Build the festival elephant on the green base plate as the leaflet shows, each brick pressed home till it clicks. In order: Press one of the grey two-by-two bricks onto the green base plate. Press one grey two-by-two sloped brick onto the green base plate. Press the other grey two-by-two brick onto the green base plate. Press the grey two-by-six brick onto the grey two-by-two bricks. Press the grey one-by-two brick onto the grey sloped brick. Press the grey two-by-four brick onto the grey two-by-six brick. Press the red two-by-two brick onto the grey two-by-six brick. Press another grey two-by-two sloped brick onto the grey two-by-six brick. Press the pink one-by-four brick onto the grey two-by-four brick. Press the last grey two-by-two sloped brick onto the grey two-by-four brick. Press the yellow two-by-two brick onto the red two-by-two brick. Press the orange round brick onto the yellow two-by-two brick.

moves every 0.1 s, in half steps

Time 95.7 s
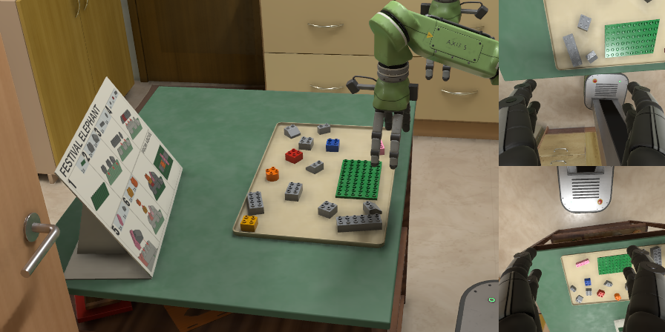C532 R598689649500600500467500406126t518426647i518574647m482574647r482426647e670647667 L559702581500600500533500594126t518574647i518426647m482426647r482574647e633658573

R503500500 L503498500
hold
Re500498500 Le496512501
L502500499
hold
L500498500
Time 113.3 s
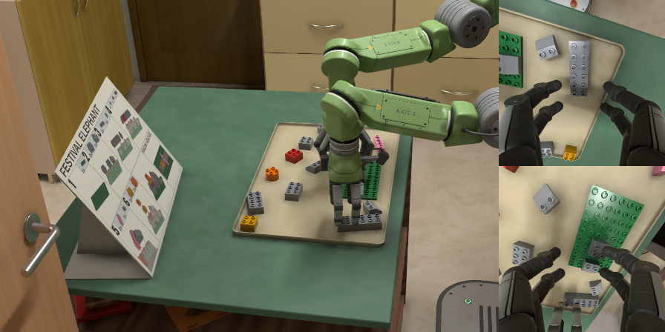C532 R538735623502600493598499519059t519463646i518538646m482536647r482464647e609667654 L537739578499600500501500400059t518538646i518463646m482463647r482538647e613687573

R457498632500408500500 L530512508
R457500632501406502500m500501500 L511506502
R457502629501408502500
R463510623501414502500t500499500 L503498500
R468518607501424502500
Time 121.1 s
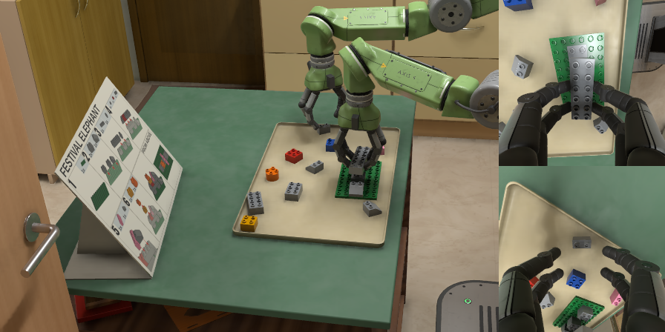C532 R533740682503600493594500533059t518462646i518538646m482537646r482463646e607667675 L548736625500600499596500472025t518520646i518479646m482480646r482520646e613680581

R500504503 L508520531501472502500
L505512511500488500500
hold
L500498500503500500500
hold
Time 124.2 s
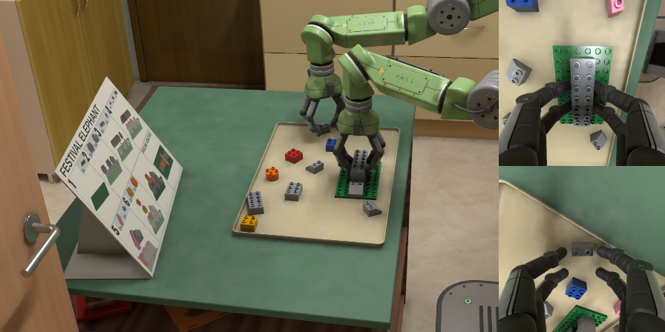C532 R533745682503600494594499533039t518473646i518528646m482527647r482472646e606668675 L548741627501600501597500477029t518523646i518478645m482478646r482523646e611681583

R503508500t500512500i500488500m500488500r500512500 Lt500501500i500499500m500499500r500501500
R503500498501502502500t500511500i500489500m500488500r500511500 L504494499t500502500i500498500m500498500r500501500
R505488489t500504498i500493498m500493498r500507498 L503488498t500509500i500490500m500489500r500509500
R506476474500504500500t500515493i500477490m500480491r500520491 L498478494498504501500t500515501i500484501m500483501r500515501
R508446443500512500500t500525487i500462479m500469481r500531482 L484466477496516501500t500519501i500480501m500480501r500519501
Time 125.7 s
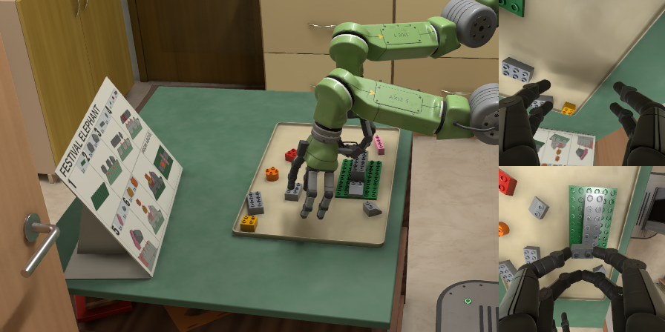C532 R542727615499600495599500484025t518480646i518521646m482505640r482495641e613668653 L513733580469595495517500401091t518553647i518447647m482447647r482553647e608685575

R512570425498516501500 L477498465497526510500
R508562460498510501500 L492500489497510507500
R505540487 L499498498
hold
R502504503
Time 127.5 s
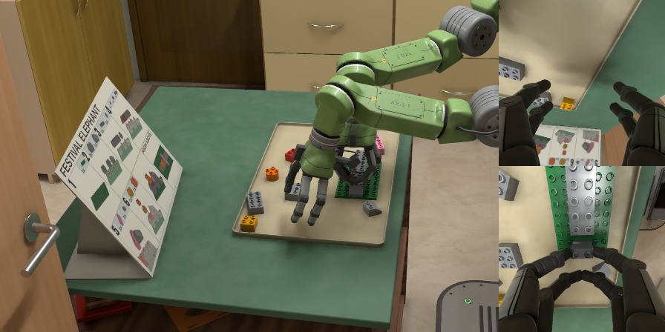C532 R544738608499600494598500478025t518480646i518521646m482505640r482495641e612671649 L511733578466594496510500400091t518553647i518447647m482447647r482553647e609685574

R502508503
R503512500
R503516500
R503522500
R503526500 L501500502
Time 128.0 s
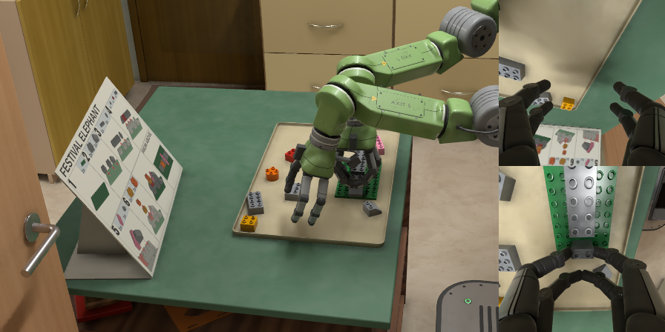C532 R543741608499600494598500478025t518481646i518522646m482505640r482495641e612672648 L511733578466594496510500400091t518553647i518447647m482447647r482553647e609685574

R504526502
R504526502
hold
hold
R504512502497500500500t500522491i500466486m500481490r500518490
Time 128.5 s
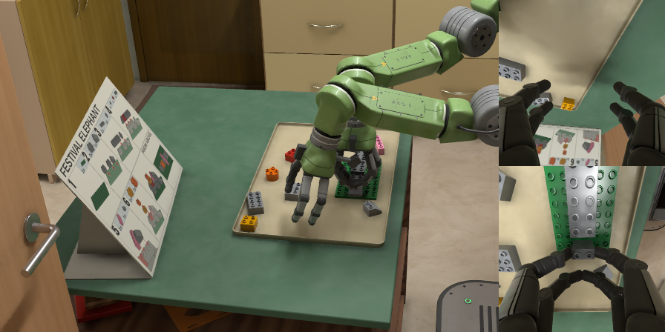C532 R543741608499600494598500478025t518482645i518522645m482505640r482495641e611672648 L511733578466594496510500400091t518553647i518447647m482447647r482553647e609685574

R506502501t500508498i500487497m500493497r500507497
R504500502t500499500i500500501m500501500r500499500
R504500502i500501500
Rt500499500i500501500m500501500r500499500
R504496499t500498500i500501500m500502500r500498500
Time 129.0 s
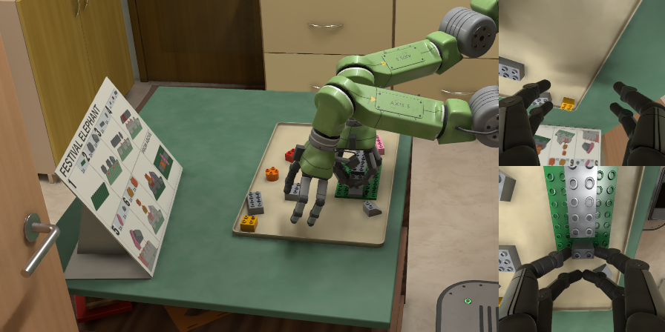C532 R543740608499600494598500478029t518479646i518525646m482507641r482493641e612672649 L511733578466594496510500400091t518553647i518447647m482447647r482553647e609686574

R504486502t500494500i500505500m500508501r500492501 L497498507
R505474506t500490500i500509500m500517503r500483503 L486502518
R508460529500498500500i500507500m500518504r500482504e510486515 L461508538e484500504
R512452555502494499500t500497501i500503501m500514504r500485504 L439514559502500499500e431490520
R521462588502490499500i500499500m500509502 L420516577
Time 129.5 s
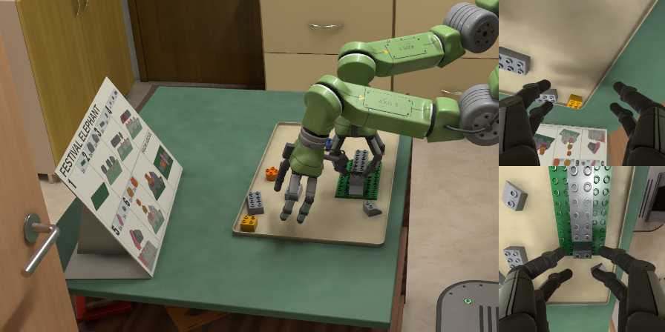C532 R545733613499600493598500480047t518469646i518532646m482525645r482475645e615670652 L504735584466594497510500400091t518553647i518447647m482447647r482553647e601685576

R526480612504488499500i500498500r500495501 L413516585
R533496624504486499500i500498500m500503501 L419514583
R532498627504486499500 L428512571
R533500629504486499500 L452508549
R534500626506486498500 L474504526
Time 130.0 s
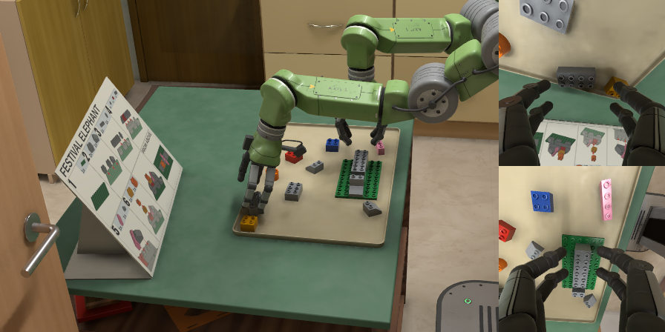C532 R552730644499600496600500491043t518471647i518530646m482530647r482471646e627672664 L484739602467594497510500400091t518553647i518447647m482447647r482553647e580675585

R535500628506486498500 L493502510
R534500626504486499500
R531502618504486499500
R526506605504488499500
R518512573504492499500
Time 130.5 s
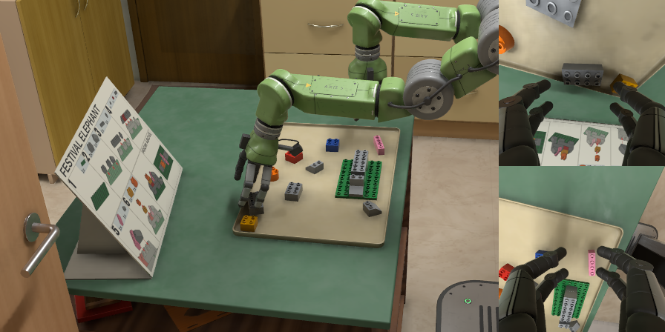C532 R559731674500600498600500503043t518471647i518530647m482530647r482470646e636671670 L483740604466594497510500400091t518553647i518447647m482447647r482553647e578674586

R510516542
R504512516 L502498499
R503504505
hold
hold
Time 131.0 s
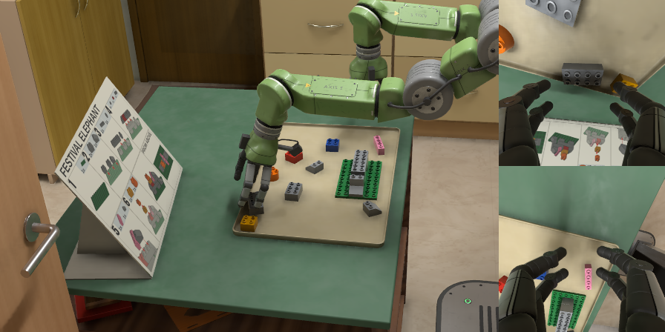C532 R560733680500600499600500504043t518471647i518530647m482530647r482470646e637672670 L483740604466594497510500400091t518553647i518447647m482447647r482553647e578674586

hold
hold
hold
R500500497 L500500497
hold
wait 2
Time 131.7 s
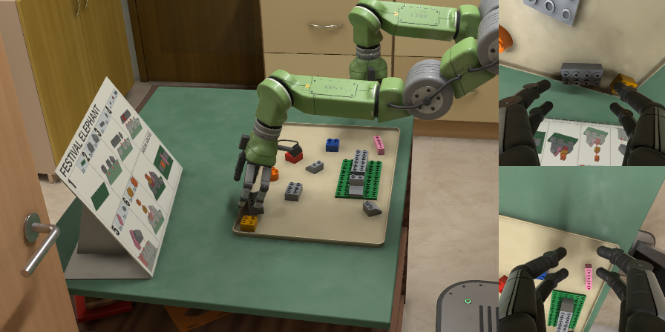C532 R560733679500600500600500504043t518471647i518530647m482530647r482470646e637672670 L482740603466594497510500400091t518553647i518447647m482447647r482553647e578674585

R503498500 L503512500t500497500i500503500m500503500r500498500
L504526502t500491500i500508500m500508500r500492500
L504528502t500488500i500512500m500512500r500489500
L503518500i500512500m500512500r500488500
L502510499t500494500i500512500m500512500r500488500
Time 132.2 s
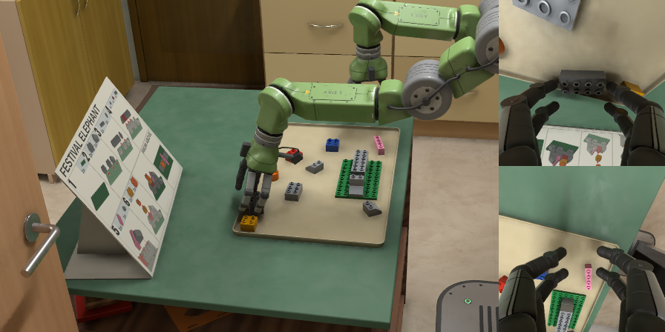C532 R560733679500600500600500504043t518471647i518530647m482530647r482470646e637672670 L483745604466594497510500400067t518542647i518458647m482458647r482542647e578675586

L502502499t500497500i500512500m500512500r500488500
L502488499t500496500i500510500m500510500r500489500
L503474500t500501500i500499500m500505500r500495500
L503446500t500499500i500502500m500501500
L508422501500502500500t500486498i500518496m500516496r500484496
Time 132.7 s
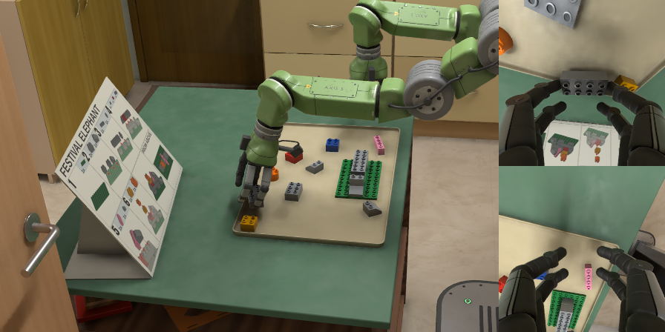C532 R560733679500600500600500504043t518471647i518530647m482530647r482470646e637672670 L483738604466594497510500400061t518541647i518464647m482468647r482532647e579675585

L529420506500504500500t500474494i500536488m500532488r500468488
L558436512500508500500t500466490i500546481m500541481r500459481
L591464521500514500500i500545481m500528486r500472486
L615484526500518500500t500465490i500547481m500515494r500485494
L629498528499520498500t500470492i500542485m500509498r500491498
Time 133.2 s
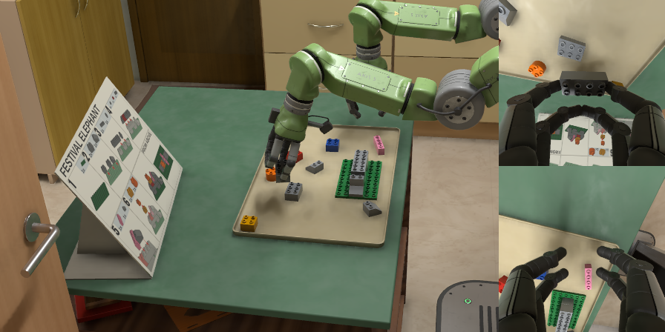C532 R560733679500600500600500504043t518471647i518530647m482530647r482470646e637672670 L502727609465594501499500400057t518538646i518466646m482495638r482505639e594680583

L633500530499520498500t500473493i500538487m500506499r500494499
L634502532500520497500t500476495i500534490m500503499r500497499
L631504532500520497500t501480496i500530492m500499500r500501500
L621512529500518497500t501482497i500526494m500496502r500504502
L609522525500516500500t500484498i500524495m500495502r500505502
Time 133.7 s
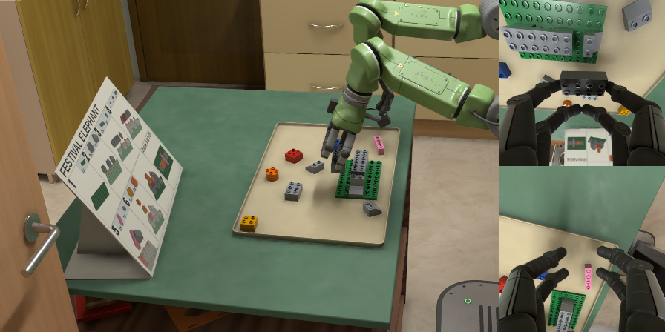C532 R560733679500600500600500504043t518471647i518530647m482530647r482470646e637672670 L534728616466594506483500402057t519539646i518465647m482492641r482508641e619685576

L579526517500512500500m500495502r500505502
L546522509m500498501r500502501
L518512504t500482496i500527493m500502499r500499499
L506506501500502497500t500480496i500529492m500504498r500496498
hold
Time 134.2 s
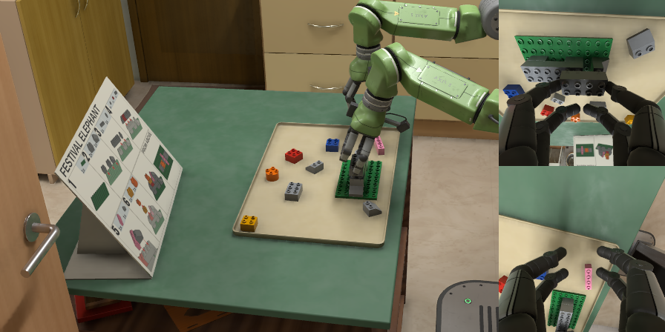C532 R560733679500600500600500504043t518471647i518530647m482530647r482470646e636672670 L543732618467594507478500402057t518539647i518465647m482491641r482509641e627686572

hold
L503500500
L504502499501498502500t500481497i500528493m500499501r500501501
L504506499
L503508500t500482497i500527494
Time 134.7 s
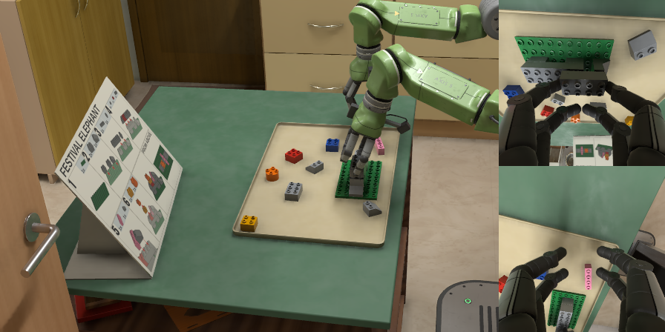C532 R560733679500600500600500504043t518471647i518530647m482530647r482470646e637672670 L543733619467594508479500402057t518539647i518465647m482492641r482509641e627686572

L500512500
L502516499t500483497i500525494m500498501r500502501
L502524499
L504530499
L502526499i500524495
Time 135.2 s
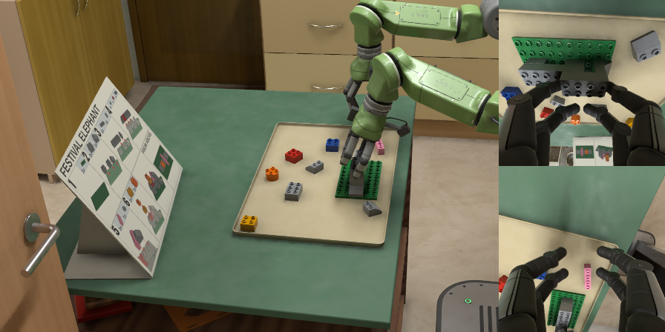C532 R561733679500600500600500504043t518471647i518530647m482530647r482470646e636672670 L543735619466594508479500402057t518540646i518466646m482490642r482510642e627686572

Lt501481497i500525494m500501499r500499499
Lt501478496i500528493m500504498r500496498
Li500529493m500505498r500495498
L503522498t500483498i500523496m500503499r500497499
L503512498t500494499i500508499m500499500r500501500e505508497
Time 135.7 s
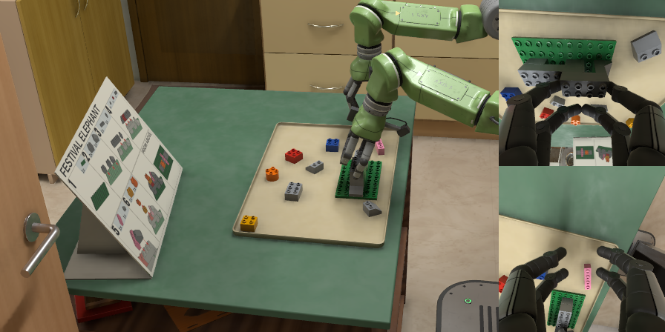C532 R561733679500600500600500504043t518471647i518530647m482530647r482470646e636672670 L543735619466594508479500402057t518540646i518466646m482493640r482507641e627686572

Re500494500 L503502498t500501500i500500501m500497501r500503501e503506498
L500498497t500501500i500499500m500496501r500504501e503504498
Lt500502500i500499500m500496501r500504501
L502496499t500502500i500498500m500496501r500504501
L503492498t500506500i500495500m500490502r500510502
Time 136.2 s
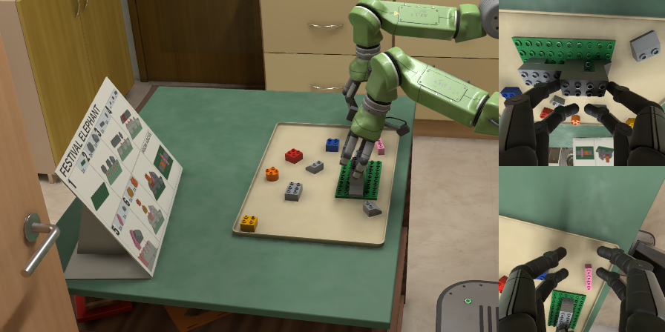C532 R560733679500600500600500504043t518471647i518530647m482530647r482470646e636671670 L543734619467594508479500402064t518543646i518463646m482488642r482512642e627687572

L503486498t500509500i500490500m500478504r500522504
L500478500t500506500i500492500m500473504r500527504
L495468506500504500500t500501500i500497500m500477503r500523503
L486460518499508498500t500497500m500486501r500514501
L465470540498516497500t501496500
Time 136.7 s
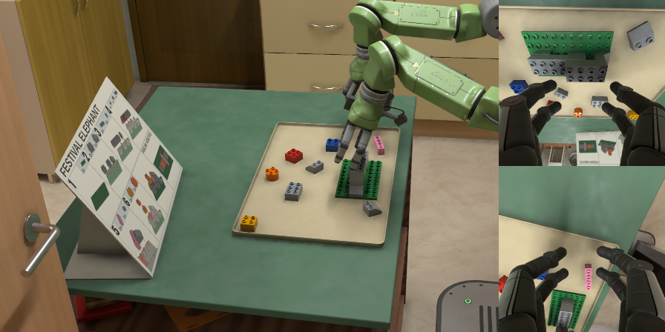C532 R560733679500600500600500504043t518471647i518530647m482530647r482470646e636671670 L541727621467594508475500403076t518548646i518456646m482459646r482541646e625686573

L442486564498526494500t501495500m500497500r500503500
L427496580497534492500m500498500
L417498587497536492500t500498500
L415504591497538492500r500501500
L418516591497538492500
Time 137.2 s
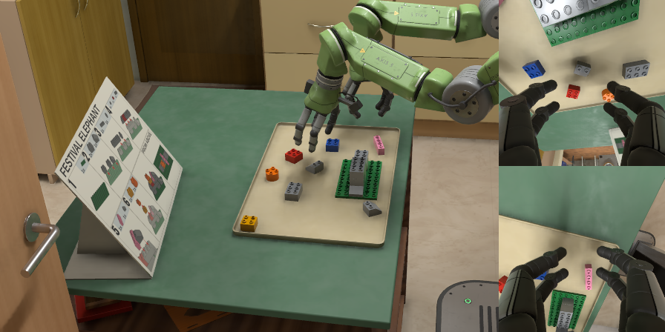C532 R560733679500600500600500504043t518471647i518530647m482530647r482470646e637671670 L521728642478597514447500415072t519544646i518456646m482457646r482543646e601681589

L423540585495536494500
L433558575497532495500
L453554551498522497500
L475536527500512500500
L493518510
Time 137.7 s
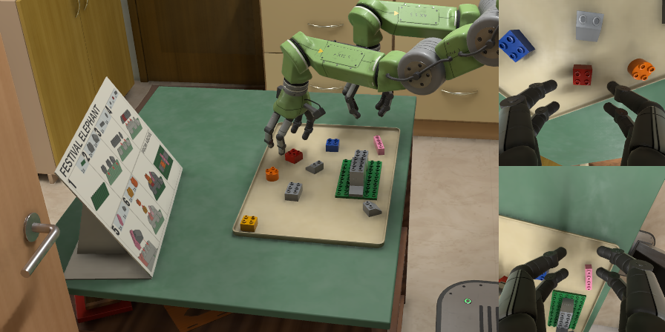C532 R560733680500600500600500504043t518471647i518530647m482530647r482470646e637671670 L508739656485598514431500428072t519544646i518456646m482457646r482543646e581670603

L501506502501502502500
hold
hold
L500518497t500497500i500503500m500503500r500497500
L500536497498502501500t500491500i500509500m500509500r500491500
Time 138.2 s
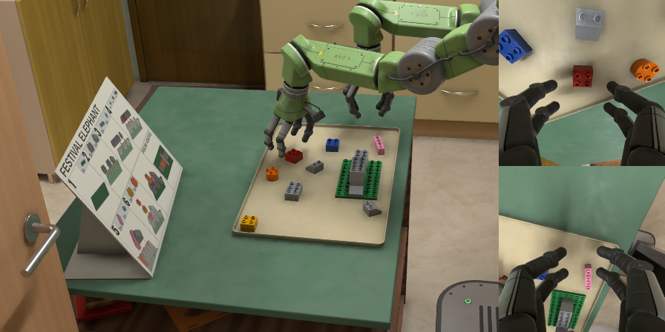C532 R560733679500600500600500504043t518471647i518530647m482530647r482470646e637671670 L508742656485598515431500428069t519542646i518457646m482458646r482542646e580670604

L502536496t500488500i500512500m500512500r500488500
L502520499t500488500i500512500m500512500r500488500
L503508498t500488500i500512500m500512500r500488500
Lt500488500i500512500m500512500r500488500
Lt500488500i500512500m500512500r500488500
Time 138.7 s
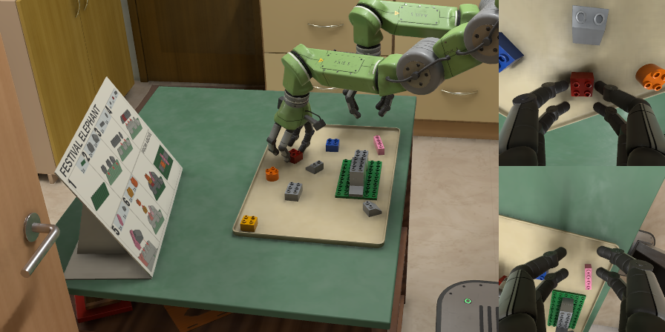C532 R560733679500600500600500504043t518471647i518530647m482530647r482470646e637671670 L508746656485598514430500429032t519523646i518475646m482476646r482525647e580670604

L502496499t500489500i500512500m500512500r500488500
L508488494500506500500t500496499i500507498m500506498r500493498
L519476489500514500500t500485493i500523490m500519491r500480491
L546448475500530500500t500475487i500538480m500531482r500469482
L572422460502548499500t500471485i500540477m500531481r500469481
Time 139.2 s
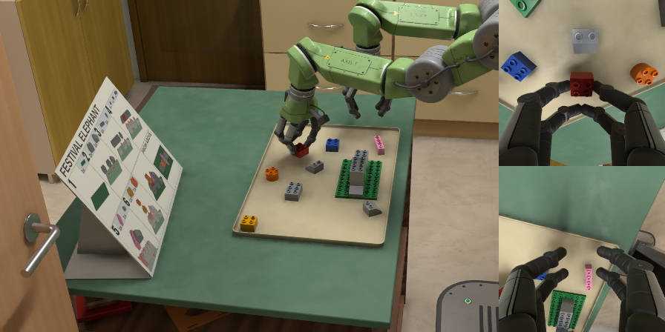C532 R560733680500600499600500504043t518471647i518530647m482530647r482470646e637671670 L514739653487598517420499440025t519520646i518479646m482495640r482505640e585674601

L593414448502562499500t500469484i500542476m500525485r500476485
L600424443500570500500m500524486
L603452441499572498500t500470485e564526452
L600480443498572497500e561526454
L595498447498568497500e557522459
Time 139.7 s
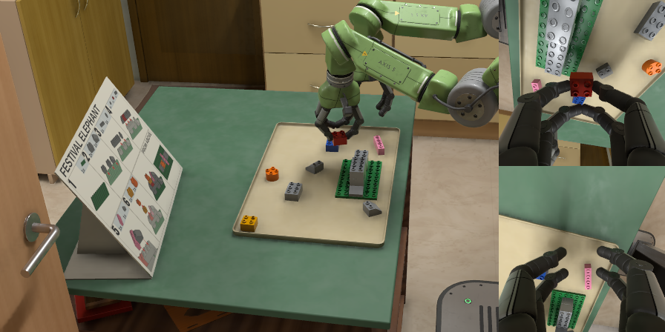C532 R560733679500600500600500504043t518471647i518530647m482530647r482470646e637671670 L539725639498598521400499495025t519519646i518479646m482495640r482505641e602682587

L585504454499560498500e552514465
L560520467499542498500e540512474
L533536481499524498500e524512485
L514538492499510498500e508512494
L505528497499504498500
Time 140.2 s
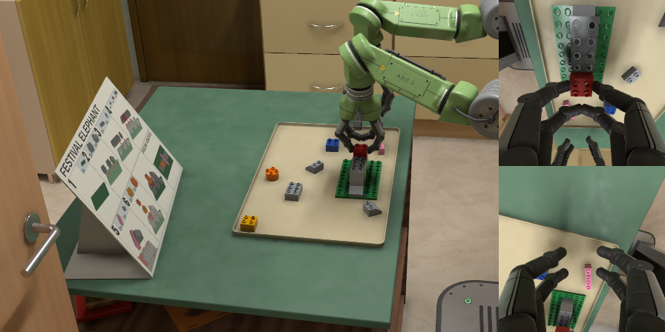C532 R560733679500600500600500504043t518471647i518530647m482530647r482470646e637672670 L550732634504598520402500522025t519519646i518479646m482495640r482505641e612685581

L502514499
R502498499
hold
hold
L502500499
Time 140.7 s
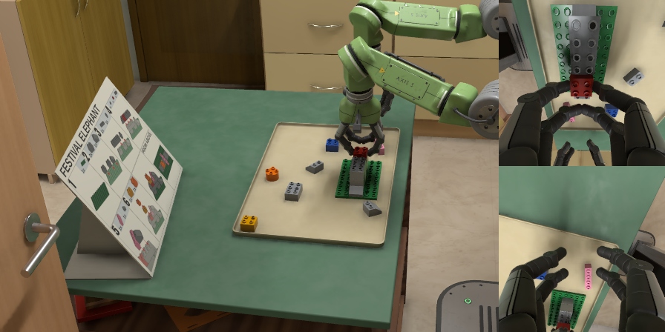C532 R560733679500600500600500504043t518471647i518530647m482530647r482470646e637672670 L550733633505598520402500522025t519519646i518479646m482495640r482505641e612686581

L499502498
hold
L499502498
L502504499
L502506499
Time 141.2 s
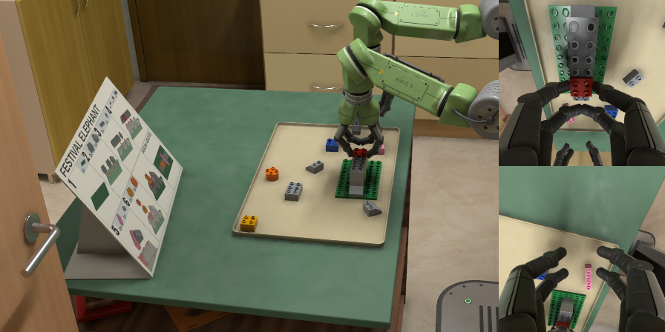C532 R560733679500600500600500504043t518471647i518530647m482530647r482470646e637672670 L550734633505598520402500522025t519519646i518479646m482495640r482505641e612686581

L502510499
L502516499
L503524498
L502528499
L503528498502500499500
